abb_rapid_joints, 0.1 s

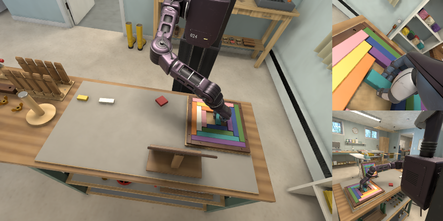R joints 78 -2 -97 72 101 -48 -33, 428 213 45, -3 -1 -100, -17 99 0, 18, tips 13 22 105, 20 52 106, 6 53 105, -9 36 47, -18 35 43. Torso joints 653. Base. Camera 928 59 665, -58 -13 -81, -33 94 9
MoveAbsJ [77.6,-2.4,-97.3,71.7,100.9,-47.6,-33.0], vmax, fine, tool0;
g_MoveTo 18.3;
Set_thumb [12.5,21.6,104.6];
Set_index [20.0,51.9,105.8];
Set_middle [5.7,53.2,105.5];
Set_ring [-8.8,36.0,46.7];
Set_little [-18.3,35.5,42.8];
Set_torso [652.9];
Set_base [0.0,0.0,0.0];

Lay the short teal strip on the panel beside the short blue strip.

MoveAbsJ [76.8,-2.5,-96.8,71.4,100.0,-48.0,-33.1], vmax, fine, tool0;
g_MoveTo 4.7;
Set_thumb [13.0,23.6,104.1];
Set_index [20.1,50.9,105.3];
Set_middle [5.7,52.7,105.0];
Set_ring [-9.0,36.2,46.3];
Set_little [-18.0,35.4,42.8];
Set_base [0.1,0.0,0.0];
